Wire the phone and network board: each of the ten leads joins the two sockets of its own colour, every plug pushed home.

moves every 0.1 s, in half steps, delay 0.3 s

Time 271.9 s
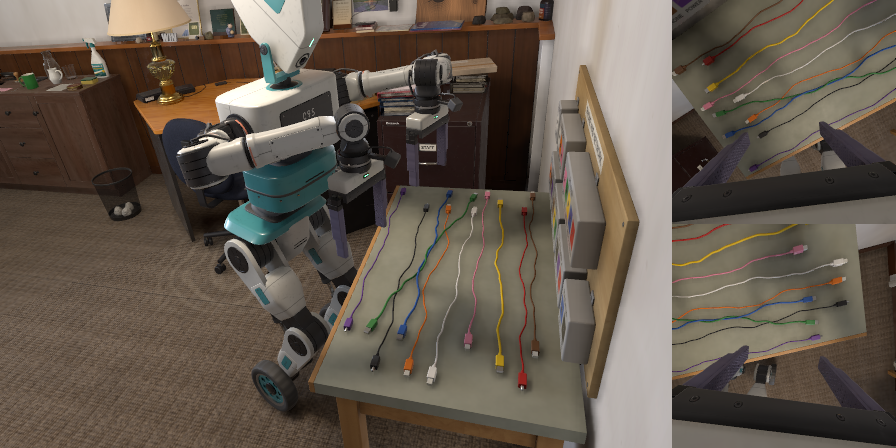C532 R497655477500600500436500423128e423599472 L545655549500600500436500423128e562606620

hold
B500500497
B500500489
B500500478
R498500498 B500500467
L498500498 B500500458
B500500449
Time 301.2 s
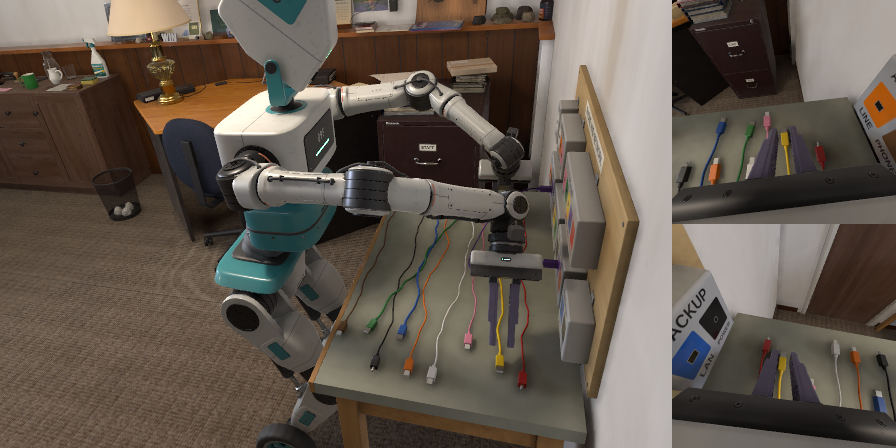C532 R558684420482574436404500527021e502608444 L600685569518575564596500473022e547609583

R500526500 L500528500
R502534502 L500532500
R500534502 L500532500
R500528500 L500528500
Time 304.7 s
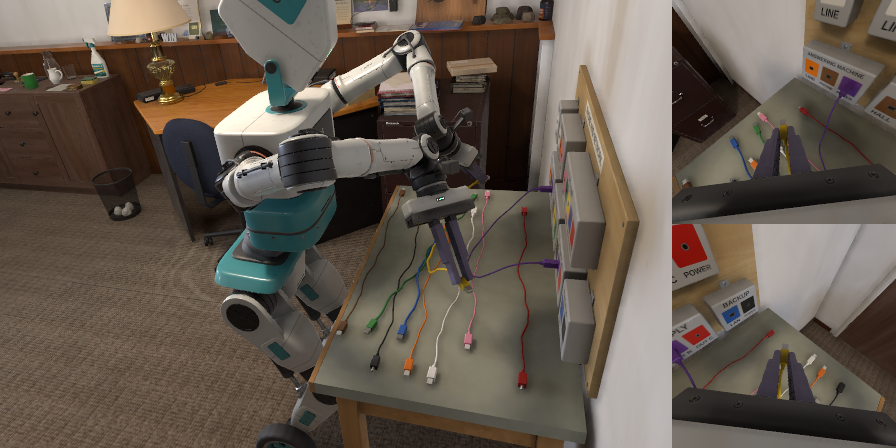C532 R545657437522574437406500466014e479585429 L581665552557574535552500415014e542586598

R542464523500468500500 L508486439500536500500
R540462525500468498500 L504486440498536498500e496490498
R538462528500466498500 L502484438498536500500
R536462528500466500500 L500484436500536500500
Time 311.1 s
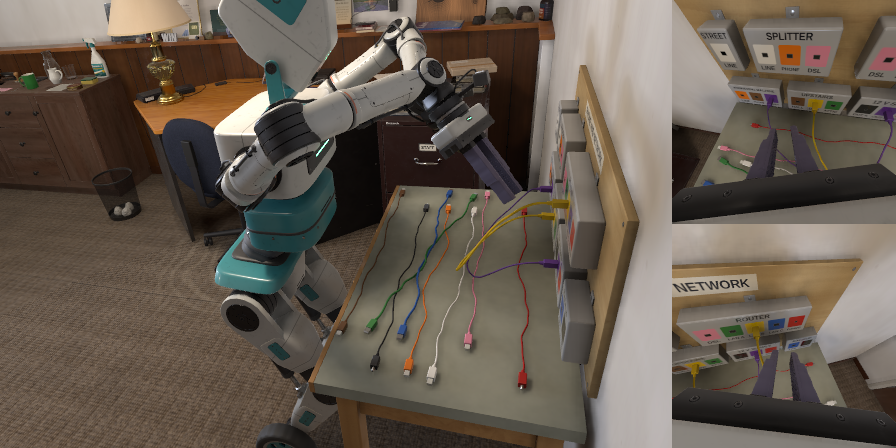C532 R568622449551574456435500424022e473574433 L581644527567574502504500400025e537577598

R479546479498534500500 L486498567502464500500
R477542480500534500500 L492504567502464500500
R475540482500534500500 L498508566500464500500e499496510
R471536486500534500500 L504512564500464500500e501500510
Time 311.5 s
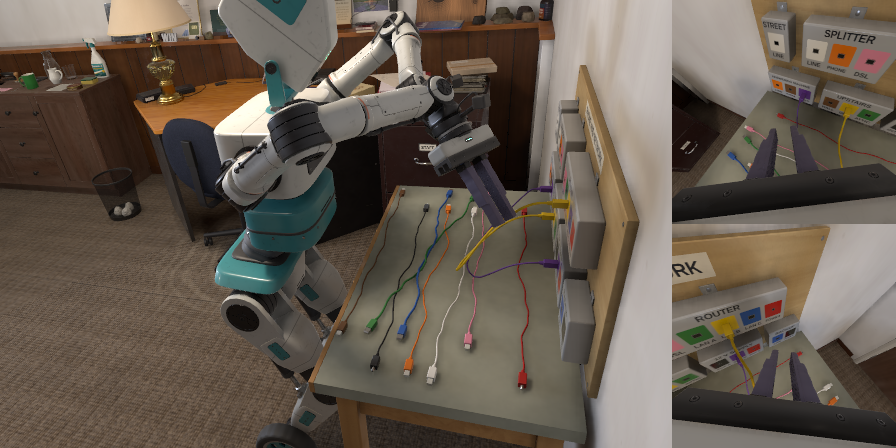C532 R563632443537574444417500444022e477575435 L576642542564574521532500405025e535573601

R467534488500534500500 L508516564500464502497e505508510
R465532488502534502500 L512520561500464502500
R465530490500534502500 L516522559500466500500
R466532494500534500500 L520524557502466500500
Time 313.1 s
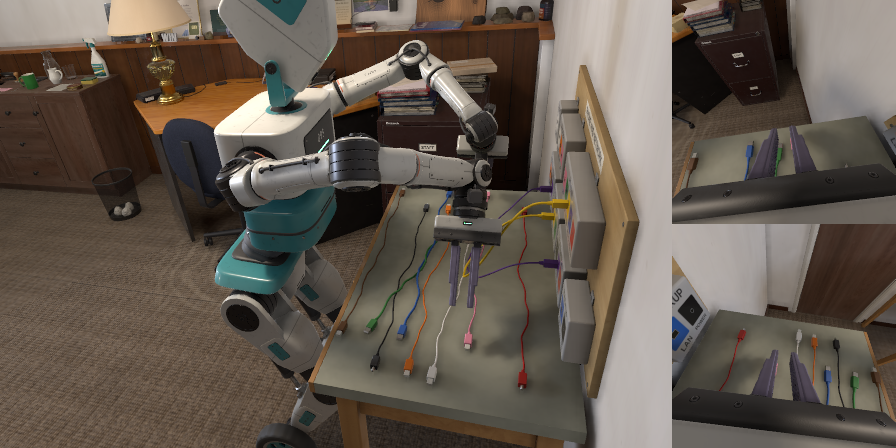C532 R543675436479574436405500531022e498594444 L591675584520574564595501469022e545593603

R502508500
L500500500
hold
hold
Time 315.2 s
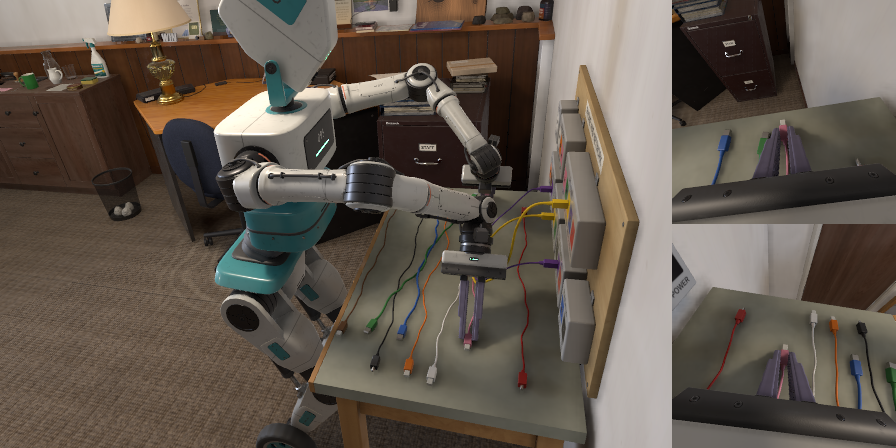C532 R546694435480575436405500531014e503607446 L594694583521574564595500468014e549608598

R488474505 L486472503
R475448510 L470444508
R461428515500496500500 L457424511500504500500
R451422521500490502500 L447420510500512500500
R450428527500480502500e463436482 L440428504500522500500
R454440531498472502500 L443440494502530502500
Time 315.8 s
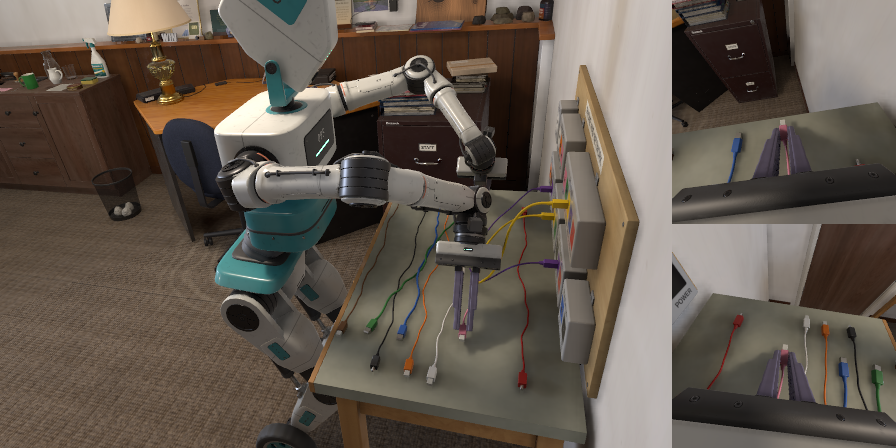C532 R543687437481575436405501530014e501603444 L590686584522574563595500467014e548604601

R474448528498466502500 L470448476502534502500
R497454522500464502500 L497454460502536502500
R515456515500466502500 L517458447500538502500
R525456514500466500500 L526458438500538500500
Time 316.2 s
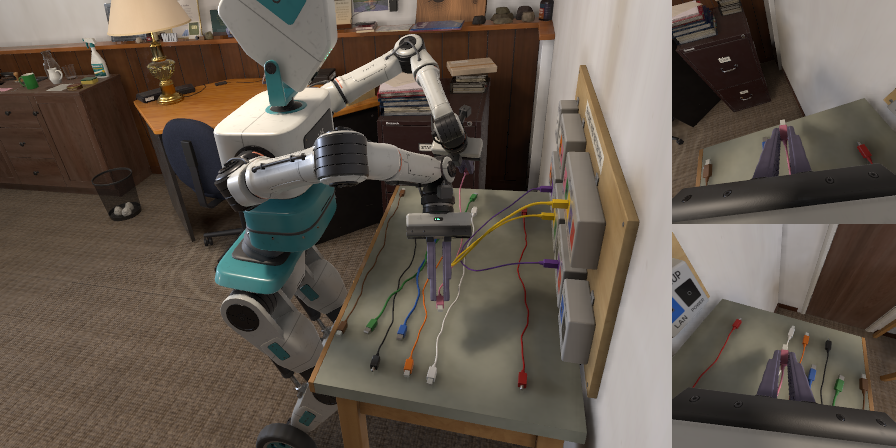C532 R533672443493574433401500512014e493589439 L578671584534574558586499449014e543591612

R529454514500464500500 L528458434500536500500
R531452516500464500500 L528458432500538500500
R527448518500466500500 L526458432500538498500
R524442522500466500500 L524460432500538498500
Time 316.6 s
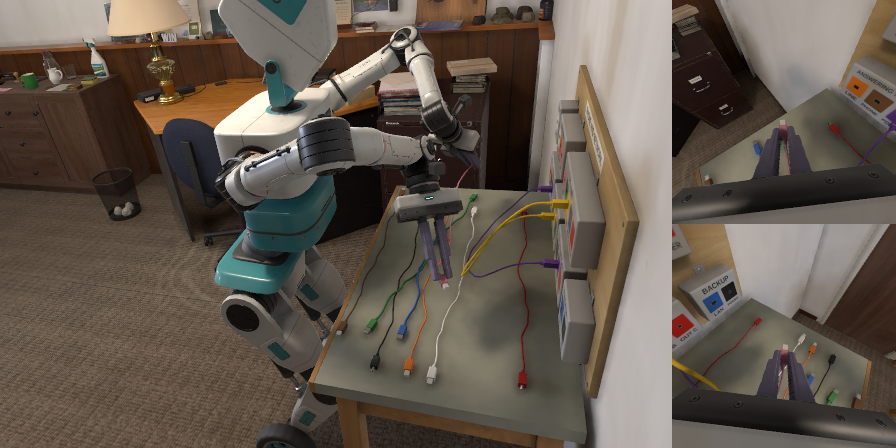C532 R536662447511574434401500484014e487582438 L582661571548574546568500427014e541585611

R522438525500464500500 L521458428498538500500
R520440527500464500500 L517458427498538500500
R522446529500464500500 L515460427500538500500
R524452528500464500500e471484492 L513460427500536500500e493484486
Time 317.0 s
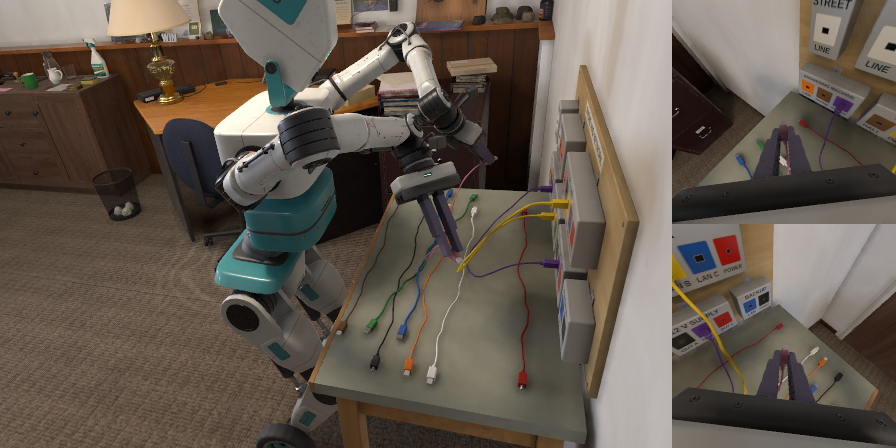C532 R543647452530574440411500455014e478576435 L588651554561574528541500409014e539581607

R528458528500464500500 L511458425500536500500
R530466528500466500500 L507458425500538498500
R532472530500466500500 L505460425498538500500
R530474532500464500500 L503458426498538500500
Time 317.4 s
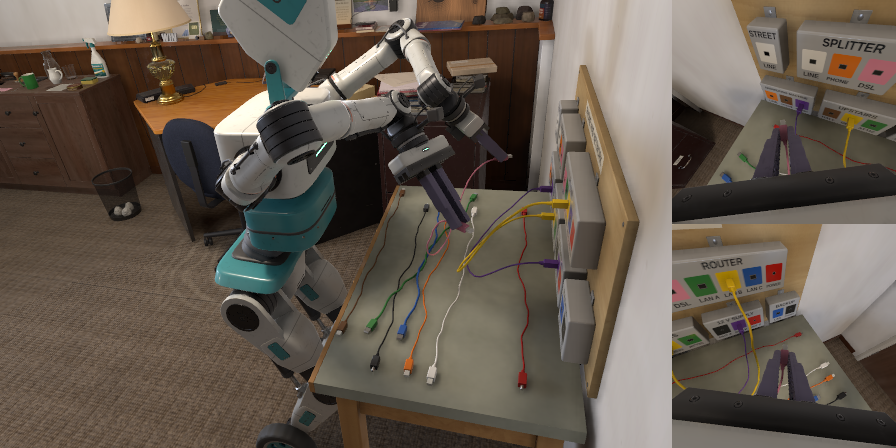C532 R548636458545574451427500432014e472573433 L590641537566574510514501401014e538578604

R526472532500464498500 L503460426500538500500
R524472532500466498500 L505462425500536498500
R520472531502468500500 L524472436500528498500
R514474529502474502500 L545484449500518500500
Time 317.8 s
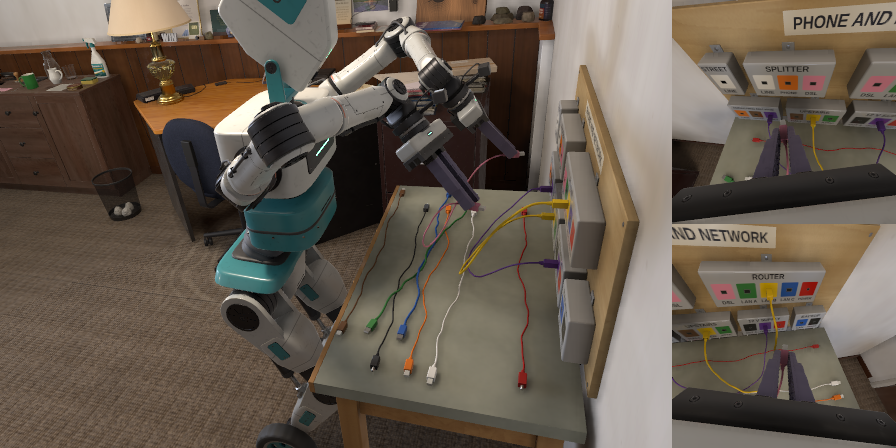C532 R554631464556574463445499416014e470574431 L591633523566575492488500401014e537577603

R507480522500482500500 L554496464498510500500
R505486514500488498500 L551502479
R502492506500492500500 L532502492
hold
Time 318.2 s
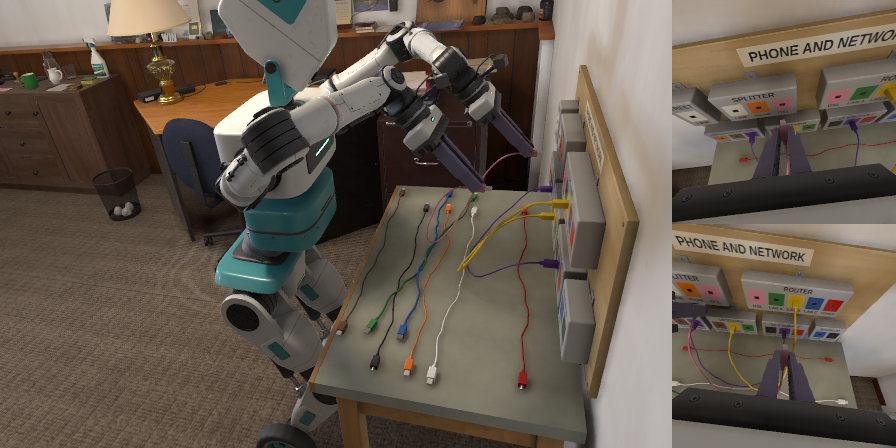C532 R558625471562575477465500406014e468575429 L598628509563575481470501405014e538579597

hold
hold
hold
L500500500
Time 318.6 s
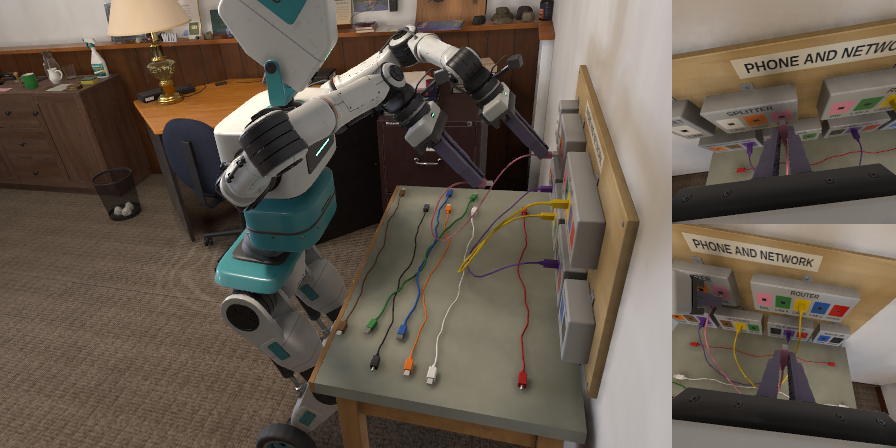C532 R558623472563575480470500405014e467575428 L603629508564574479469500405014e540582594

hold
hold
hold
hold
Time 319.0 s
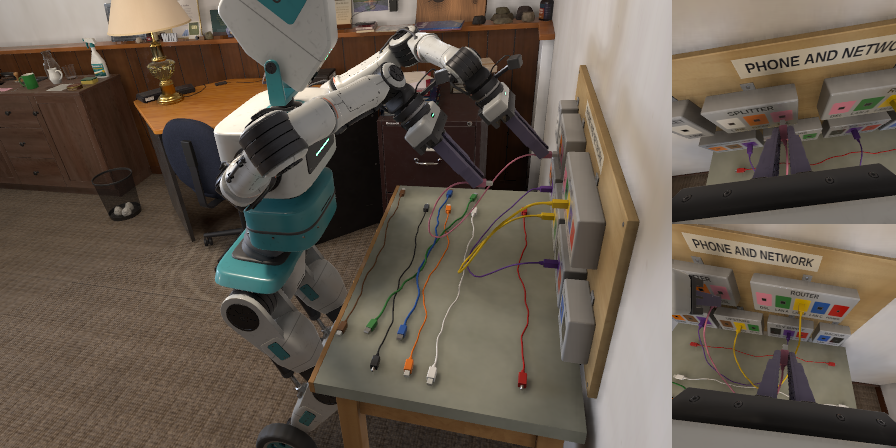C532 R558624472563575479469500405014e467575428 L603629508564574479469500405014e540582594

hold
hold
L504500500
L508500497
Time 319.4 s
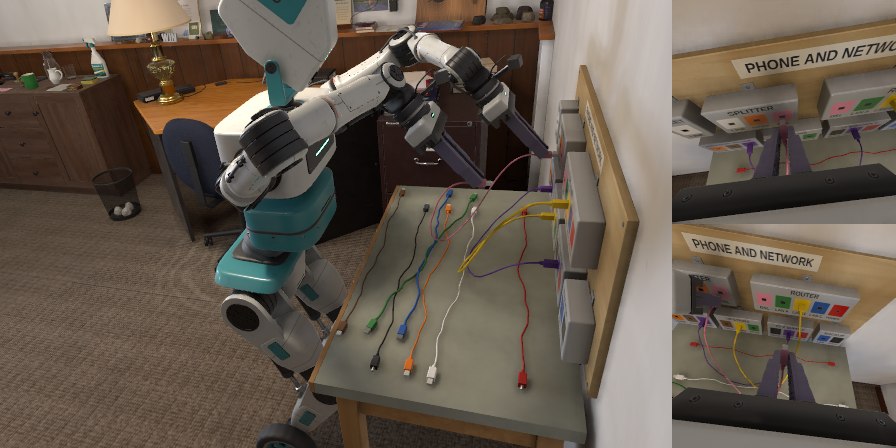C532 R558624472563575479469500405014e468575428 L603629508564574479469500405014e540582594

L508500497
L510500497
L510500495
L510500495
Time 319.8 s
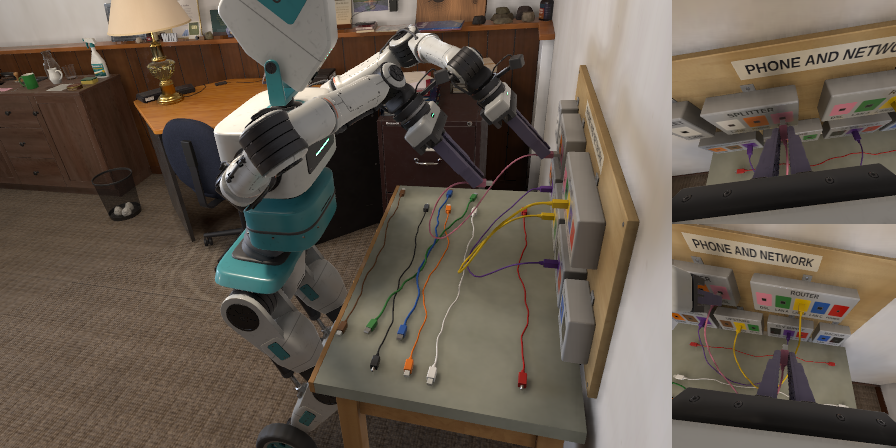C532 R558624472563575479469500405014e467575428 L604629507564574479469500405014e540582593

L510500497
L512500497
L514500497
L516500497
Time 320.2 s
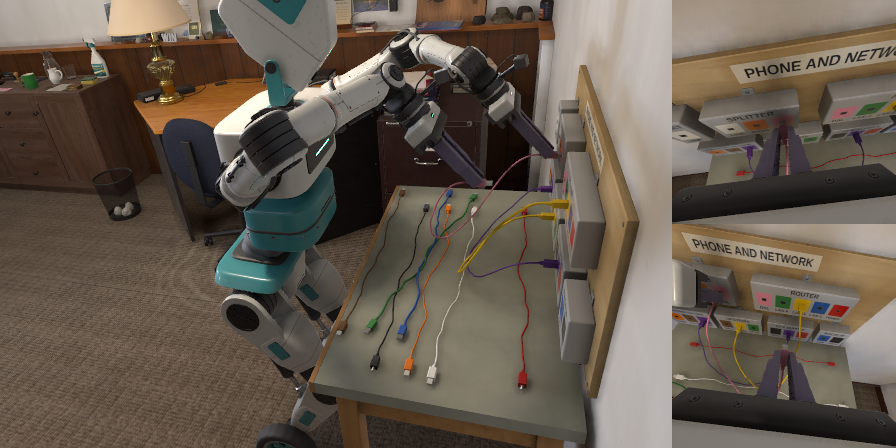C532 R558623472563575479469500405014e468575428 L606629507564574479469500405014e540583592

L518500495
L520500495
L524500494
L526500492
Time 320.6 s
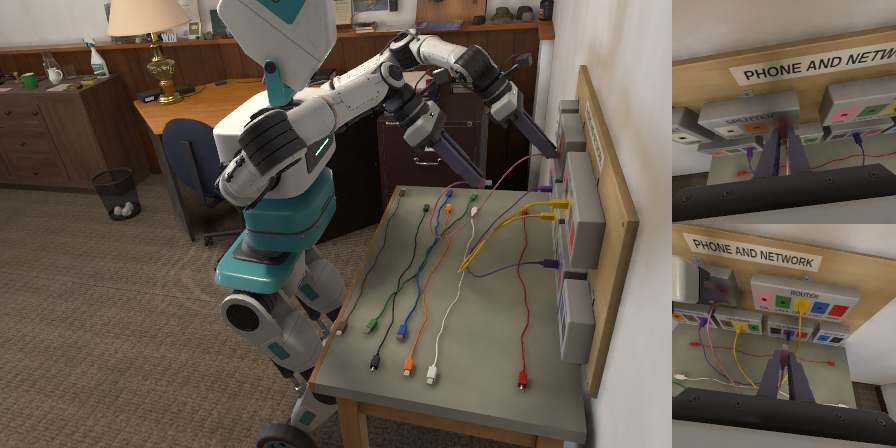C532 R558623472564574479469500405014e467575428 L607629506563575480469500405014e540583591

L526500494
L528500492
L530500492
hold
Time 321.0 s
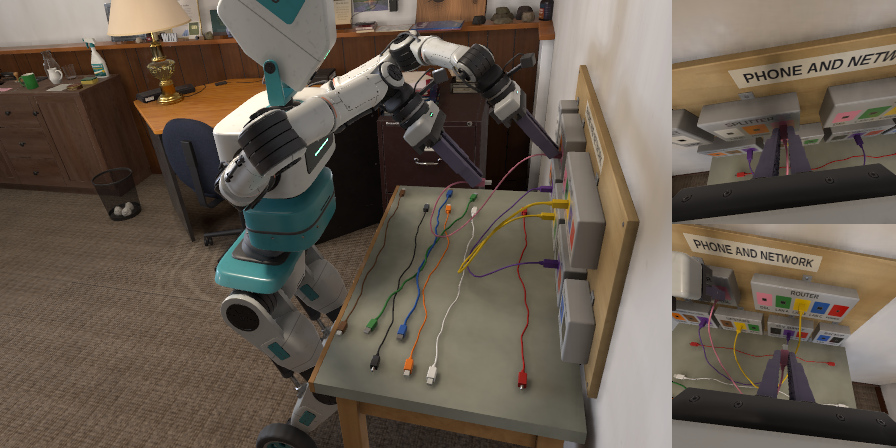C532 R558623473564574479469500405014e467575428 L608629506562576480469500405014e540584589

hold
L516500497
L506500500498500494511
L504500500
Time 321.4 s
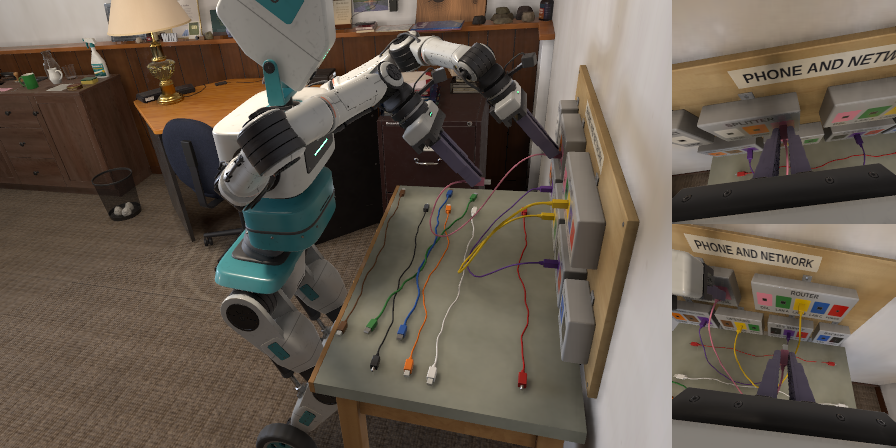C532 R557623473564574479469500405014e467575428 L608628506562576480469501405014e540584588

hold
hold
L496498502
L474480508
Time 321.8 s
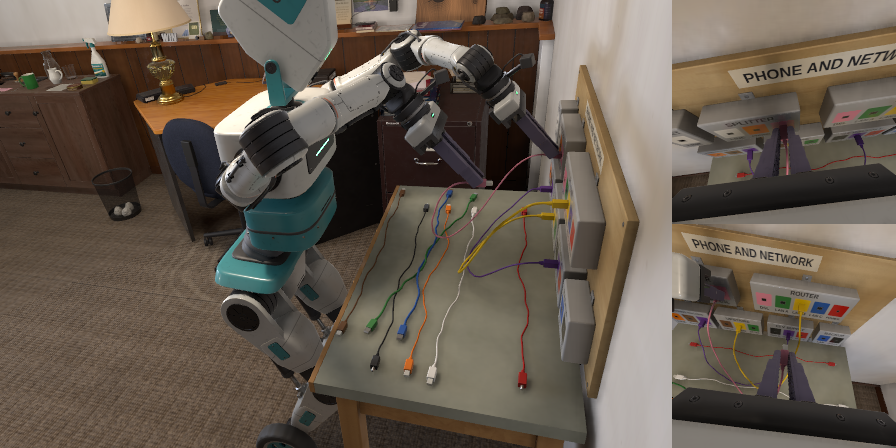C532 R558624472563575479469500405014e468575428 L608628506563575480469501405022e540583590

R500500506 L453460515
R510500529e518484523 L440450526500496500500e478458534
R526500552 L434454538500494500500e475456540
R551500549 L442474560500488500500
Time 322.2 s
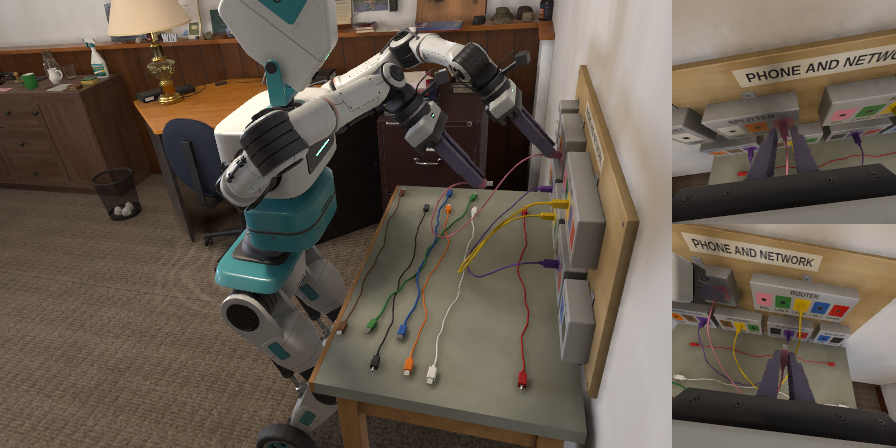C532 R558624472563575479469500405014e468575428 L605626507564574480469500405025e540582592

R578502531 L451494577500480502500
R593504512 L460508585500476502500
R592504502500500498500 L462516589500474502500
R584508494 L462516591502474502500
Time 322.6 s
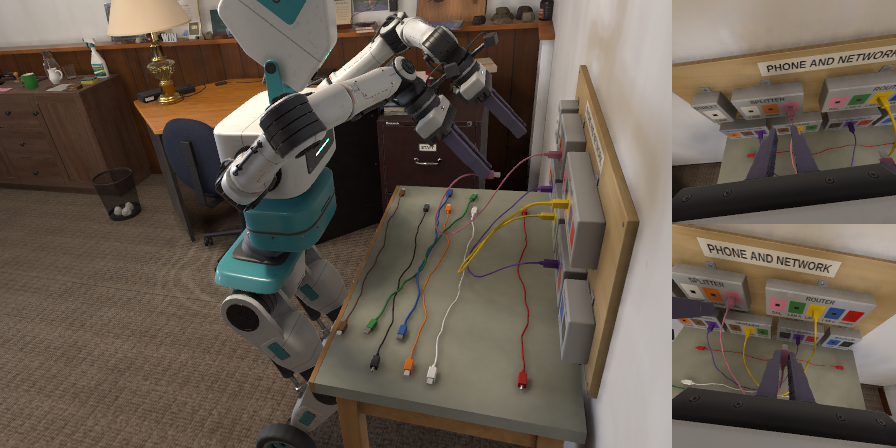C532 R569624482563575479469499405014e479572438 L590618520566574485478500402025e534573604

R573514489 L462516591502474502500
R559520484 L462516589500474502500
R545520485 L461514583500476502500
R526512492 L468512566502480502500e482494531
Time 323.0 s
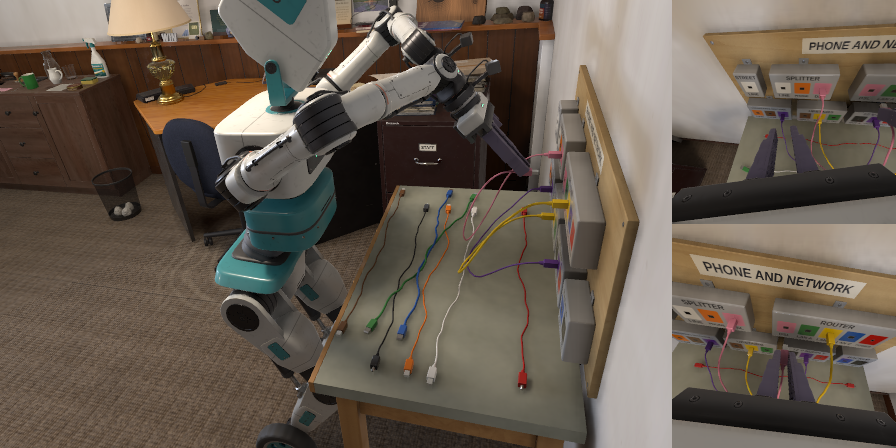C532 R586625482563575479469500405014e487576444 L583620537567574496495500400025e532571613

Re500498502 L479510545502486500500
L489504523
L497502508500496502500
hold
